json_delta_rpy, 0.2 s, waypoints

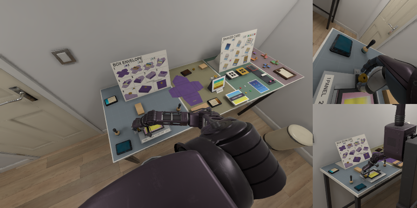R 370 -44 40, 0 0 -100, 59 81 0, 27, tips 12 20 104, 20 59 105, 6 59 105, -8 34 54, -18 33 49. Base. Head -29 57. Camera 111 -37 709, 47 -26 -84, -48 -88 0

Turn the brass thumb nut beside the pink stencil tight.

{"arm": {"position": {"x": 2.8, "y": -2.2, "z": -0.2}, "rotation": {"roll": 0.3, "pitch": 0.2, "yaw": 50.8}, "grip": 0.23, "thumb": {"thumb_x": 1.0, "thumb_y": 7.4, "thumb_z": -0.7}, "index": {"index_x": -1.3, "index_y": -3.0, "index_z": 0.0}, "middle": {"middle_x": 0.0, "middle_y": -5.4, "middle_z": -0.3}, "ring": {"ring_x": 0.0, "ring_y": 0.1, "ring_z": 1.9}, "little": {"little_x": 0.1, "little_y": 0.1, "little_z": 2.0}}, "base": {"forward": 0.1, "left": -0.3, "turn_left": 0.0}, "head": {"pan": -0.3, "tilt": -0.3}}
